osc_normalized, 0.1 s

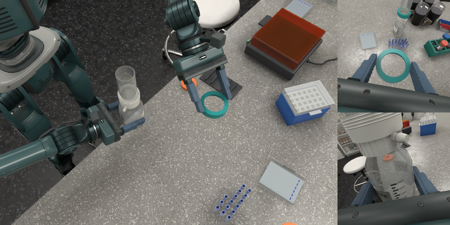R 448 -1 997, 40 88 -24, 91 -42 -1, 68. L 658 51 1161, 67 -39 -64, -52 -86 -2, 67. Base. Camera 746 -326 1743, -24 44 -87, 86 51 2

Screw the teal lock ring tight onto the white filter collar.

[0.000, 0.000, 0.000, 0.000, 0.000, 0.000, -0.07, -0.105, -0.001, 0.098, -0.003, 0.012, -0.085, -0.04, 0.000, 0.000, 0.000]
